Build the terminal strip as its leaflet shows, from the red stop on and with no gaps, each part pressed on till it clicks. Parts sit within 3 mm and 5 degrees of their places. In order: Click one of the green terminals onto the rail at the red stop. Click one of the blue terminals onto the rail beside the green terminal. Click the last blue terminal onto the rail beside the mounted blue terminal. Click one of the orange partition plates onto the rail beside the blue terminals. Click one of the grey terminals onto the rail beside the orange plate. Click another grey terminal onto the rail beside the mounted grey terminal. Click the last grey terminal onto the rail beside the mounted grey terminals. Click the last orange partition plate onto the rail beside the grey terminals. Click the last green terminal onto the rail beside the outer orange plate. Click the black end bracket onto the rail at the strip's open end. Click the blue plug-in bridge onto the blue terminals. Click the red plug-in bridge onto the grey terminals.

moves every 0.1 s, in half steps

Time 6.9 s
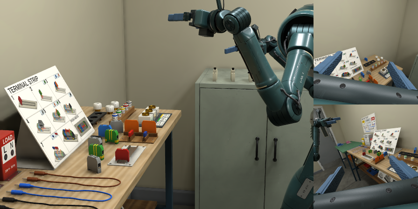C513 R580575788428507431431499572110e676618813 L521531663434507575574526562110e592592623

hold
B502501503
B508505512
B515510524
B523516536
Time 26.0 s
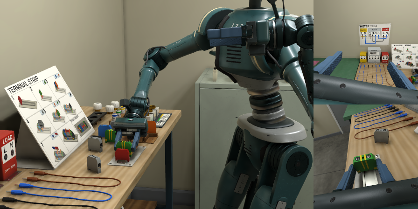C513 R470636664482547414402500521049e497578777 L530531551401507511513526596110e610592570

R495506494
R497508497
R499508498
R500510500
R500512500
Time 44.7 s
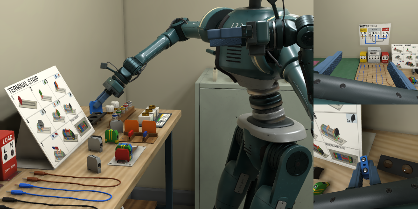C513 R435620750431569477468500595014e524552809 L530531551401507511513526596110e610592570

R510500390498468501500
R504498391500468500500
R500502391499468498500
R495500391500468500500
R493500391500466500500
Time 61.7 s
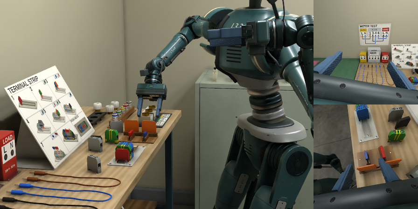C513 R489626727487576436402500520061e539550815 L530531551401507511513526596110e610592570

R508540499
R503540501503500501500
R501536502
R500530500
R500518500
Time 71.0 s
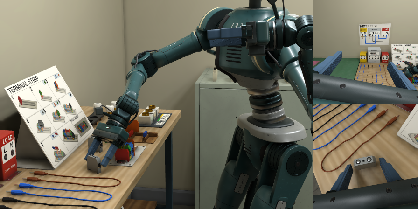C513 R448638640454572449425499566066e486577740 L530531551401507511513526596110e610592570

R500500500500500500460
R500500500500500500460
R500500500500500500490
R500500500500500500490
R500500500500500500490
hold
R500496500
R500476500e493482503
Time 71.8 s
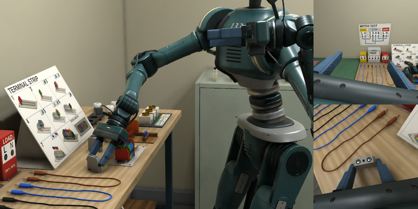C513 R448638640454572449425499566049e486577740 L530532551401507511513526596110e610592570

R499450498e488470508
R500424500e485458511
R503410507500498500500e485452520
R518420531500488500500e489454549
R537446558500478500500e497460582
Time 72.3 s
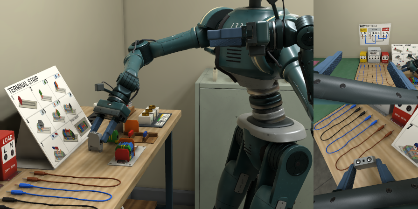C513 R451618645457572446421499562049e483567746 L530532551401507511513526596110e610592570

R548472579500470500500e509468603
R554492587500466500500e519472607
R558500590500464500500e527470606
R557502588499464498500
R556506587499466498500
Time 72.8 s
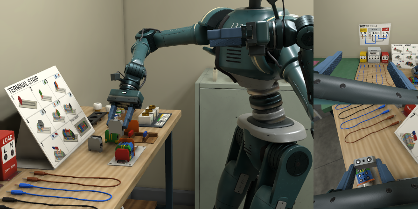C513 R465616668475572435406500535049e489558773 L530532551401507511513526596110e610592570

R550512578500470500500
R535530554500478500500
R519548529500486500500
R508560508
R503560497500498500500
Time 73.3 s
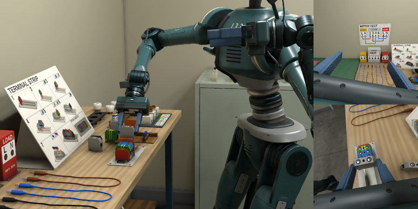C513 R472627677485572433402500521049e495559784 L530531551401507511513526596110e610592570

R499554492e492522482
R498546495
R498526496
hold
R500500500
hold
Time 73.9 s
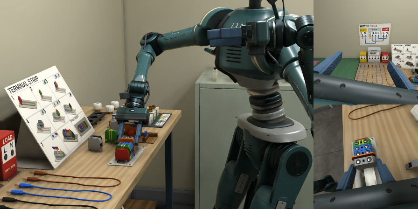C513 R472635676485572433402499521049e494563780 L530531551401507511513526596110e610592570

hold
R499502498
R500506496501498497500
R500508496
R499508498
R500512500
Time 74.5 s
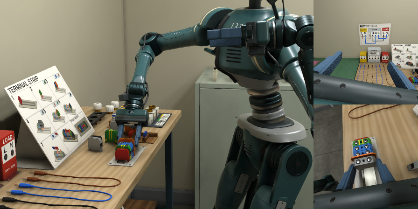C513 R472636676487573433402500520049e493563779 L530532551401507511513526596110e610592570

R500512500
R500512500
R501516502504500500500
R501520502
R501524502
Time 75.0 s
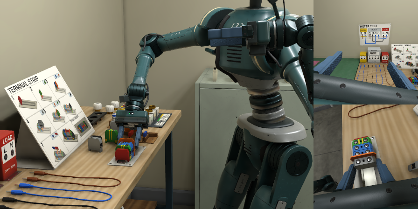C513 R472637675486572432402499520049e493564779 L531531551401507511513526596110e610592570

R501530502
R501534502505500498500
R501540502507500497500
R501544502509500496500
R497502499500500500500
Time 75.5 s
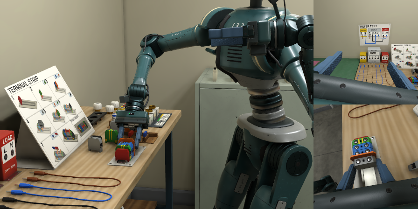C513 R472637675486572432402499520049e493565779 L531531551401507511513526596110e610592570

hold
hold
hold
hold
hold
R500500500
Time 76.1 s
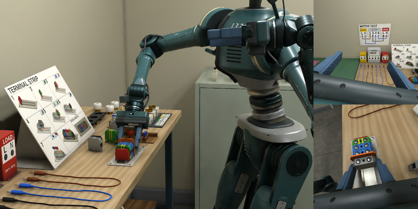C513 R472637675486572432402499520049e493565779 L530531551401507511513526596110e610592570

hold
hold
hold
R500500500500500500510
R500500500500500500508
hold
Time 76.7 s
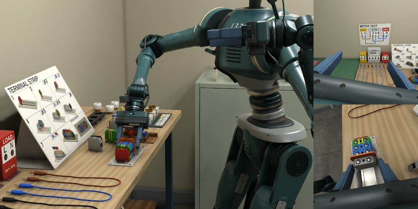C513 R472637675486572432402499520057e494565779 L530531551401507511513526596110e610592570

hold
hold
R499484503
R497462508500500500509
R481444515504504498500
R462438523509510496500
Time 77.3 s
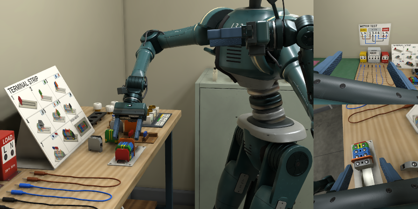C513 R469629678485573433403500522066e494561782 L530531551401507511513526596110e610592570

R438452532515516495500
R418476537519520494500
R407496537521522493500e485478481
R411508535521522493500e482482473
R428512530517518495500e485492476
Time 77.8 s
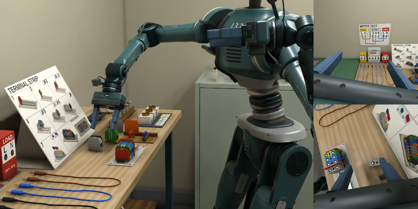C513 R447625688479584451408501540066e491553779 L530532551401507511513526596110e610592570

R446510522512512497500e490498483
R471506513505508498500e492496486
R489502505e498500496
hold
hold
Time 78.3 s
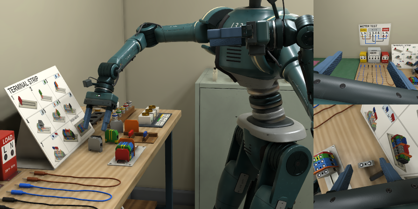C513 R442625690478586455410500544066e490553777 L530531551401507511513526596110e610592570

hold
hold
R504516498
R505532498501500502500
R504542498
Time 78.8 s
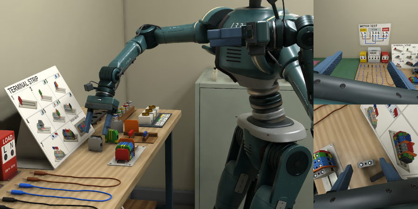C513 R443630690477586455410500544066e489554776 L530532551401507511513526596110e610592570

R501542497
R502540499
R500532500
R500518500
hold
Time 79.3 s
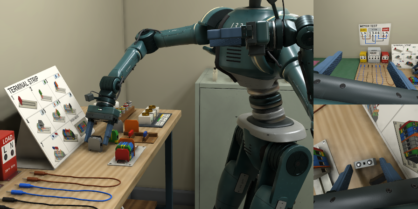C513 R443638689477586455410500544066e489559774 L530531551401507511513526596110e610592570

hold
R500498500500500500460
R498500501500500500460
R498500501500500500460
R500500500500500500460
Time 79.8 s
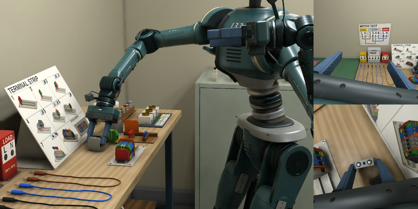C513 R443638690477586455410500544049e489559774 L530531551401507511513526596110e610592570

R502500499500500500490
R500500500500500500490
R500500500500500500490
hold
R500496500
R500480500
R504460498500498500500e499472507
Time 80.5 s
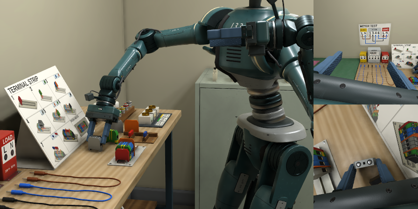C513 R443636689477586455410500544049e489558774 L530532551401507511513526596110e610592570

R524446496500494500500e501466513
R546444490500490500500e507470521
R570462486500484500500e510484522
R587486483500480500500
R592500481500478500500
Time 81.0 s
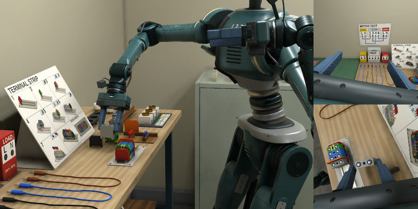C513 R457626686482586453406499534049e491552779 L530532551401507511513526596110e610593570

R590506480499478498500
R570520480499482498500
R546532480500488500500
R525538482
R510534487500498500500
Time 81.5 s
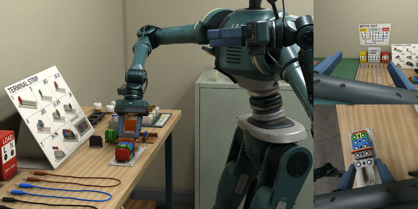C513 R473632681489587451402499521049e490556777 L530531551401507511513526596110e610592570

R501522493
hold
hold
hold
R497500499
R498502495
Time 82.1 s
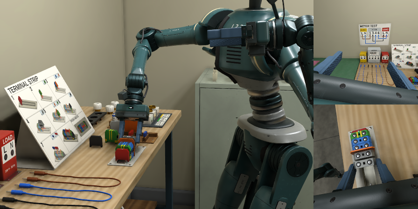C513 R473635680489587451402499521049e490558776 L530532551401507511513526596110e610592570

R498506495
R499510498
R500510500502500499500
R500512500
R498512501e497498493
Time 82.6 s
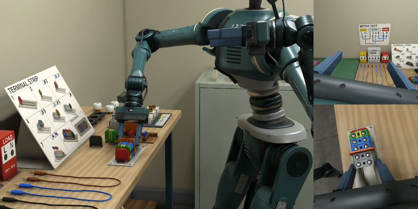C513 R472637679489587451402500520049e489559774 L530532551401507511513526596110e610592570

R499514503
R499520503504500498500
R499524503
R499528503
R499534503
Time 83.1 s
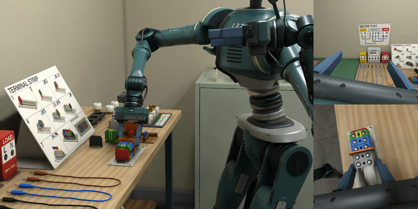C513 R472637679489586451402499520049e489558774 L531531551401507511513526596110e610592570

R499538503506502499500
R499542503507502497500
R498502501502500499500
R498504501504500498500
hold
